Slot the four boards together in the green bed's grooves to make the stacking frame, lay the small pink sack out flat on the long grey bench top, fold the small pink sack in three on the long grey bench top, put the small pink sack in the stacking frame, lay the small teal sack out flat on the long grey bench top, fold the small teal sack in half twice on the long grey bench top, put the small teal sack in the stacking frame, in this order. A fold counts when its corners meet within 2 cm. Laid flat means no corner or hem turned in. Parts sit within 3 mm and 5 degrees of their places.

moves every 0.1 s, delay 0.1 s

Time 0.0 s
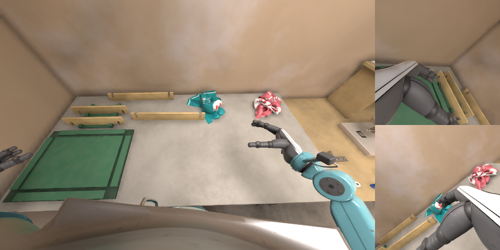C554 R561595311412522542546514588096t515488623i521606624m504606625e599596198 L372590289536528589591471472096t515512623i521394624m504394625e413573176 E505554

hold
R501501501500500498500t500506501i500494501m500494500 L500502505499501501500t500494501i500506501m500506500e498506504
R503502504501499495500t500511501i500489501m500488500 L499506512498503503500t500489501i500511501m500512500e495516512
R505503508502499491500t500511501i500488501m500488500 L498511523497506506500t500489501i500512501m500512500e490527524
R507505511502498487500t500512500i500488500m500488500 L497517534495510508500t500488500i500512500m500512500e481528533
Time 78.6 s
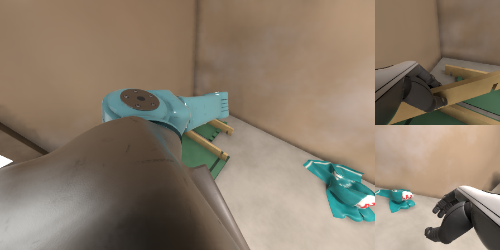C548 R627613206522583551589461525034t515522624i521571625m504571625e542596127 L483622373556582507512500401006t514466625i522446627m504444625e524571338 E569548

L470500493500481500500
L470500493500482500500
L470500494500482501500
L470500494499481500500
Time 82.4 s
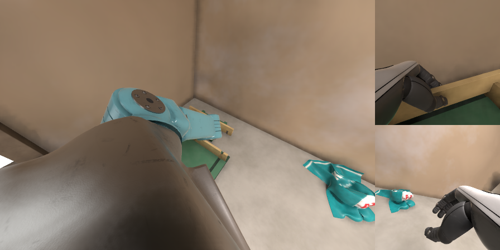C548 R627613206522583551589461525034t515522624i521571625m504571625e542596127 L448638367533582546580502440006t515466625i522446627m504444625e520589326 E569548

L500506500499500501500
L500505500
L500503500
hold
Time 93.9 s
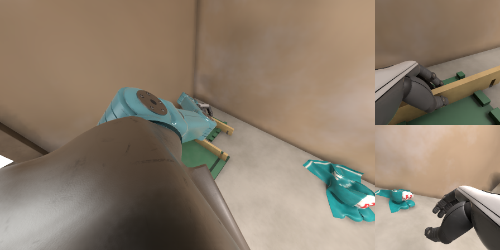C548 R627614206522583551589461525034t515522624i521571625m504571625e542596127 L536646397543583464435500424006t517467625i526446625m504445624e513590331 E569548

Le479518493
Li494519490e477516494
Le475514495
Le474512497
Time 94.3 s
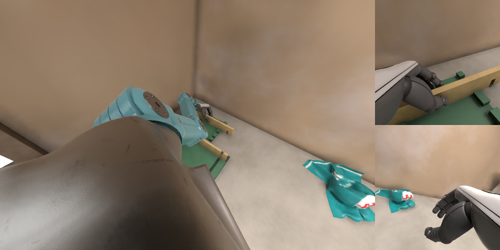C548 R627613206522583551589461525034t515522624i521571625m504571625e542596127 L537646397543583463435500424006t517466625i525446625m504445624e505597328 E569548

Le477510498
Lt505468485i499519491
hold
hold
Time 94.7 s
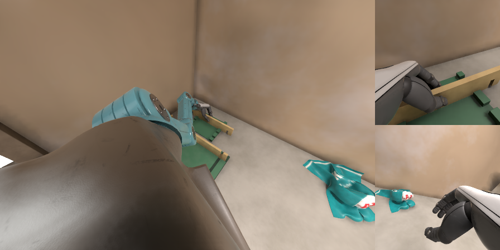C548 R627613206522583551589461525034t515522624i521571625m504571625e542596127 L537646397543583463435500424006t515466625i521446625m504445624e497601327 E569548

Le492502500
Le479504500
Le471505501
Le468503503
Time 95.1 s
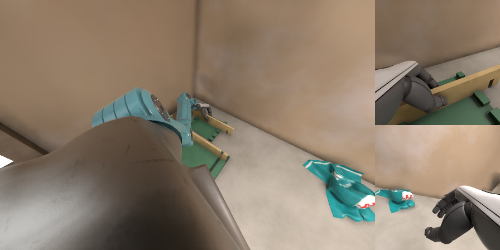C548 R627613206522583551589461525034t515522624i521571625m504571625e542596127 L537646397543583464435500424005t515465624i517445625m504445625e493602327 E569548

Le468500505
Le469497506
Le469495508
Le470492510
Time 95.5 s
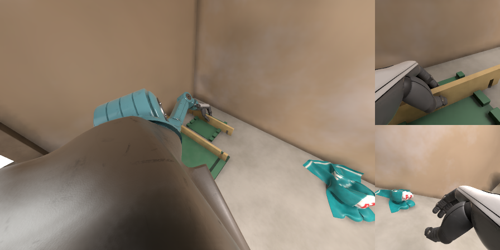C548 R627614206522583551589461525034t515522624i521571625m504571625e542596127 L537646397543583463435500424005t515465624i517445625m504445625e480602329 E569548

L499496500e474491509
L499489500e481492506
L500476500
L500464500
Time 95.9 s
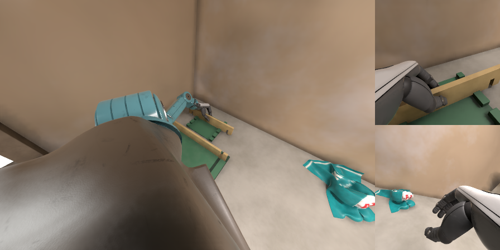C548 R627613206522583551589461525034t515522624i521571625m504571625e542596127 L536644396543583463435500424005t515465624i517445625m504444625e469598333 E569548

L500456499500499500500
L500454498500496500500t503470486
L500464495499492500500
L501481491499486500500
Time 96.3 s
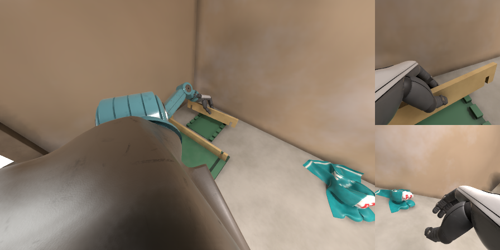C548 R627614206522583551589461525034t515522624i521571625m504571625e542596127 L537627396544583465437500422005t516465624i517444625m504445624e463596334 E569548

L502494488500482500500
L503499487500481500500
L503500487500481500500
L503500487500481500500
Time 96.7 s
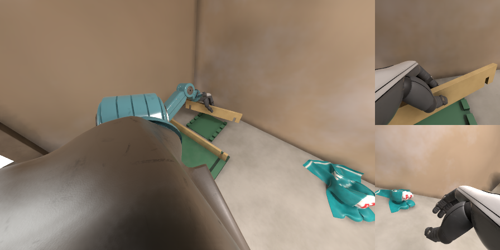C548 R627614206522583551589461525034t515522624i521571625m504571625e542596127 L537622392550583474454500411005t516465624i517444625m504445624e460601326 E569548

L502500487500481500500t501470487
L503500487500481499500
L503500487500480499500
L502500486500480500500
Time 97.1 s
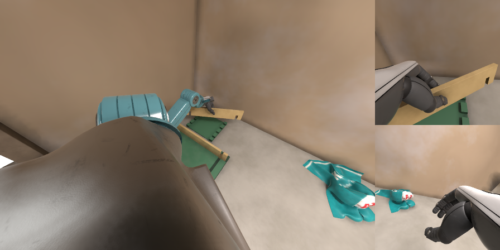C548 R627614206522583551589461525034t515522624i521571625m504571625e542596127 L539622387556582491484500401005t515465624i517444625m504445624e463608315 E569548

L502499486500481501500
L502499485499481500500e511507483
L502500485499481500500e502503490
L501501485500481500500e499502493
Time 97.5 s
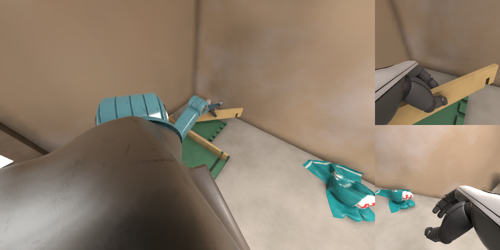C548 R627614206522583551589461525034t515522624i521571625m504571625e542596127 L540622382556582507513500401005t515465624i517444625m504445624e470612304 E569548

L500500483500481501500e501501495
L499500482500481501500e501501497
L497500481500481500500e502500499
L496500479500481500500e502500501
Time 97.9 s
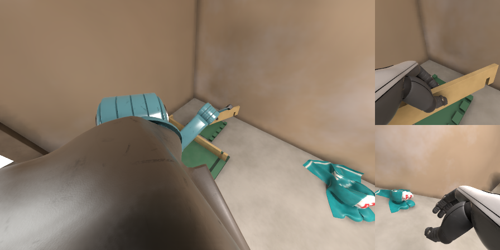C548 R627614206522583551589461525034t515522624i521571625m504571625e542596127 L540622375552583523540500408005t515465624i517444625m504445624e470613302 E569548

L495500478500481500500t501470486i502521490e504500501
L493500477500481500500e506501499
L492500477499483500500e508502496
L493500480499486500500i497518492m501511495e510503492
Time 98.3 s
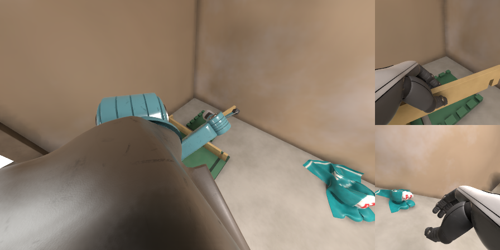C548 R627614206522583551589461525034t515522624i521571625m504571625e542596127 L537622366544582537564500423006t514465624i522445625m504444625e472613301 E569548

L496500486499490501500i496515494m501513494e510502491
L498500491499493501500e507501493
L499500495500496500500t507470487i499517492m500514493e504501496
L499501498
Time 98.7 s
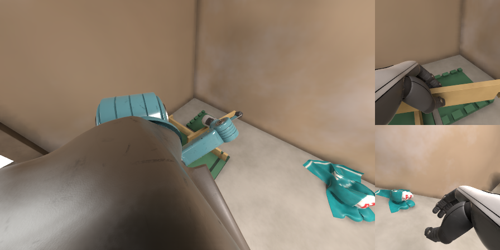C548 R627614206522583551589461525034t515522624i521571625m504571625e542596127 L535622360537582543576500434005t510464624i521446625m505442626e475614298 E569548

Lt509470487i497516492
Li492510495m499515492
Lt512470487i493510495
Lt513470487i497515493
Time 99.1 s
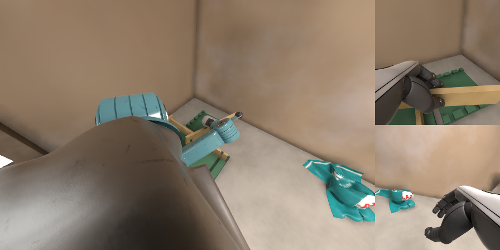C548 R627613206522583551589461525034t515522624i521571625m504571625e542596127 L534622360537582543576500436005t508465623i523447625m505442626e475614298 E569548

Li498518492m502514494
Li498519491m503511494
L499500500
hold
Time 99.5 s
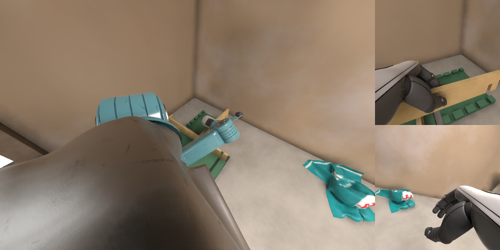C548 R627613206522583551589461525034t515522624i521571625m504571625e542596127 L534622360537582543576500435006t513465624i522444626m503445625e475614298 E569548

Li493517492m500512494
hold
Lt509468485m499514493 B499499500
B496494500
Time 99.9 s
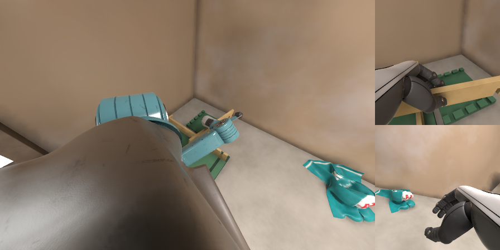C548 R627613206522583551589461525034t515522624i521571625m504571625e542596127 L534622360537582543576500435005t514466624i528447625m505443625e475614297 E569548

Lt510468486i491517492 B489484500
B481473500
Li491518491m502512494 B474463500
B469456500
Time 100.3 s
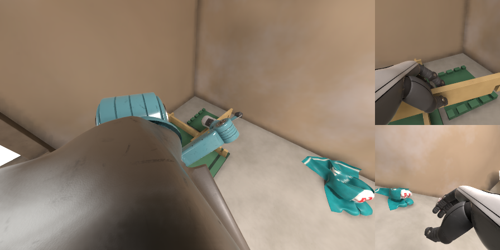C548 R627613206522583551589462525034t515522624i521571625m504571625e541596127 L534622359537582543576500435006t515466625i529447625m502444625e475614297 E569548

Lt509467485i492520490 B466451500
B465450500
Li497520490 B466452500
L500500500t504468485i500520491m502507496 B469456500
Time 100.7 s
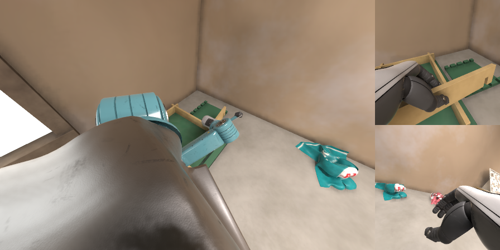C548 R627613206522583551589461525034t515522624i521571625m504571625e542596127 L534622360537582543576500435004t520465625i520444626m503448623e475614298 E569548

Lt500469485i500521490m501504498 B474463500
Lt498469486i497522489 B480471500
B487482500
Lt497470486
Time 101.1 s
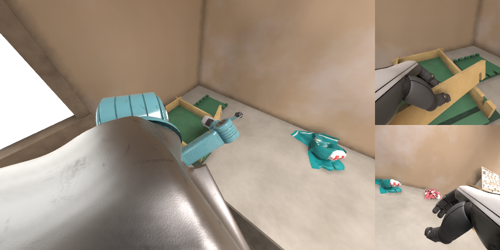C548 R627613206522583552589461524034t515522624i521571625m504571625e541596126 L534622360537582544576500435003t524464624i521443626m504449623e475614296 E569548

hold
Lt496470486
hold
Lt495471486
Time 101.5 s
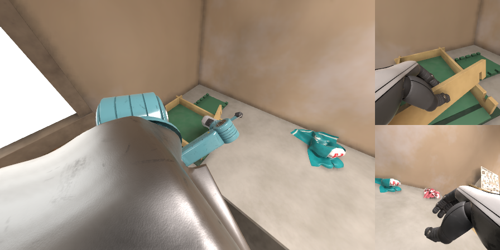C548 R627613206522583551589461525034t515522624i521571625m504571625e542596127 L534622359537582543576500435003t522464624i520443626m504449623e475614297 E569548

hold
hold
hold
hold
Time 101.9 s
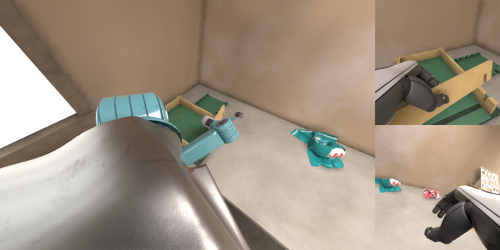C548 R627613206522583551589461525034t515522624i521571625m504571625e542596127 L534622360537582543576500435004t520464624i520443626m503447624e475614297 E569548

L500503499t497470487i499522490m501508496
L500508498
L501512497
L501512497t497470486m501509495
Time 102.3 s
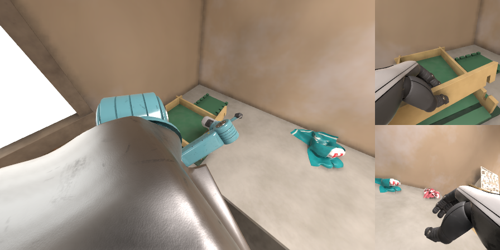C548 R627613206522583551589461525034t515522624i521571625m504571625e542596127 L534624359537582543576500436005t518465624i522444626m503446624e474614297 E569548

L501510497
L500507498
hold
Li497519491m502512495
